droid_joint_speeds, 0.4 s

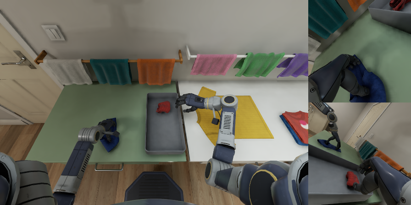R joints 22 18 -2 77 66 -91 -85, 486 -154 953, 17 44 -88, 33 82 47, 37, tips 15 21 124, 21 73 125, 4 73 125, -13 73 122, -28 76 109. L joints -53 -21 50 96 15 -49 2, 396 258 820, -6 0 -100, -100 2 6, 84, tips 15 2 124, 21 -94 125, 4 -100 125, -13 -95 122, -27 -94 107. Torso joints 708. Base. Head 0 55. Camera 103 0 1559, 57 0 -82, 0 -100 0

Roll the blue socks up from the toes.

[0.00, 0.00, 0.00, 0.00, 0.00, 0.00, 0.00, 0.61, 0.000, 0.000, 0.000, 0.000, 0.000, 0.000, 0.000, 0.000, 0.000, 0.000, 0.000, 0.000, 0.000, 0.000, 0.000, 0.03, -0.04, -0.04, 0.01, 0.00, 0.04, 0.03, 0.05, 0.000, 0.000, 0.002, 0.000, 0.001, 0.001, 0.000, 0.005, 0.002, 0.000, 0.003, 0.000, 0.000, 0.001, 0.002, 0.000, 0.000, 0.000, 0.000, 0.00, 0.00]
